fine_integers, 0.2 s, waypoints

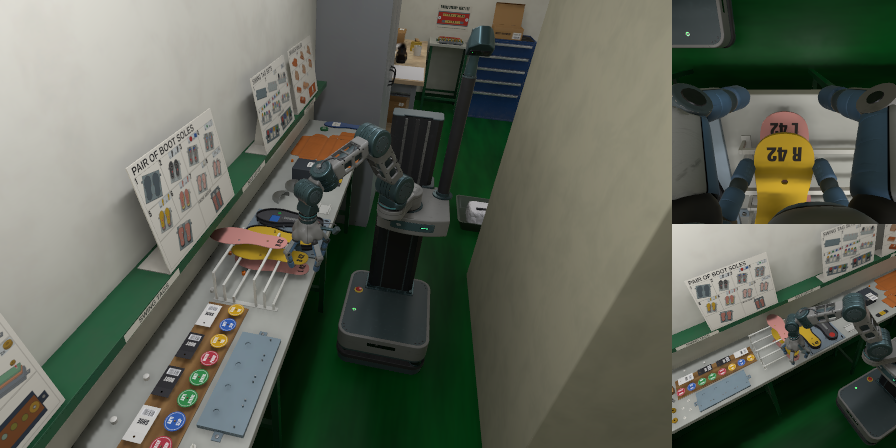R 544 -309 934, 0 0 -100, 71 -71 0, 100, tips 0 -58 158, 58 0 157, 0 60 158, -60 0 157. Base. Camera 1645 -35 1855, -82 -13 -56, -20 98 5
54391,-30870,93446,-29004,-12000,-77,9971,0,-5836,15751,5841,0,15714,0,6035,15751,-6040,0,15744,0,0,0

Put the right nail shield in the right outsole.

54386,-27811,93446,-28984,-11994,-93,8490,0,-5812,15778,5883,0,15715,0,5497,15749,-5379,0,15745,-44,-1,-1
